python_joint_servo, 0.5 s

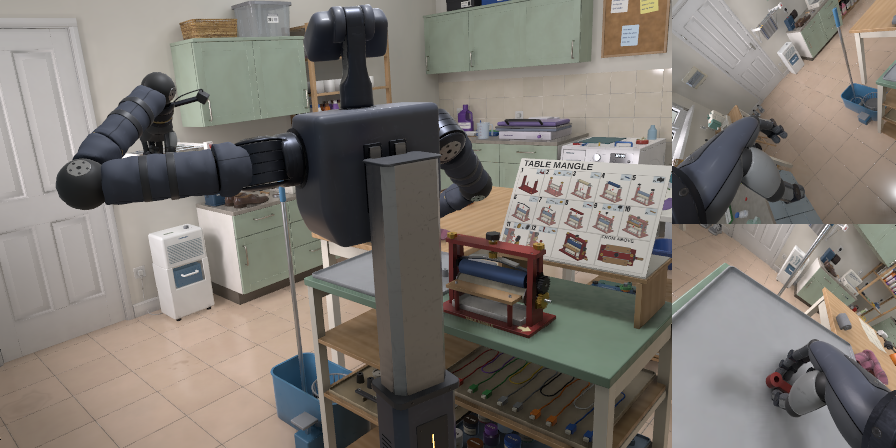R joints 37 50 -66 70 42 -29 35, 580 -371 20, 0 0 -100, 100 3 0, 21, tips 15 28 124, 24 64 126, 6 65 125, -10 40 66, -21 39 60. L joints 79 83 -41 128 86 -94 42, 411 344 513, 0 1 -100, -100 0 0, 75, tips 15 -2 125, 24 -92 125, 6 -92 126, -10 -40 66, -21 -40 59. Torso joints 902. Base. Camera -983 582 701, 87 -43 -26, -46 -88 -8
right.servo_j([0.653, 0.865, -1.154, 1.225, 0.729, -0.501, 0.604])
right.gripper.move(0.021)
right.move_thumb(0.015, 0.028, 0.124)
right.move_index(0.024, 0.064, 0.126)
right.move_middle(0.006, 0.065, 0.125)
right.move_ring(-0.010, 0.040, 0.066)
right.move_little(-0.021, 0.039, 0.060)
left.servo_j([1.377, 1.453, -0.723, 2.231, 1.506, -1.637, 0.731])
left.gripper.move(0.075)
left.move_thumb(0.015, -0.002, 0.125)
left.move_index(0.024, -0.092, 0.125)
left.move_middle(0.006, -0.092, 0.126)
left.move_ring(-0.010, -0.040, 0.066)
left.move_little(-0.021, -0.040, 0.059)
torso.move(0.902)
base.move(0.000, 0.000, 0.000)

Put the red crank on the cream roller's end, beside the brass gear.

right.servo_j([0.653, 0.864, -1.155, 1.224, 0.731, -0.501, 0.603])
right.gripper.move(0.011)
right.move_thumb(0.015, 0.030, 0.124)
right.move_index(0.024, 0.059, 0.125)
right.move_middle(0.006, 0.055, 0.125)
left.servo_j([1.378, 1.452, -0.723, 2.231, 1.505, -1.638, 0.731])
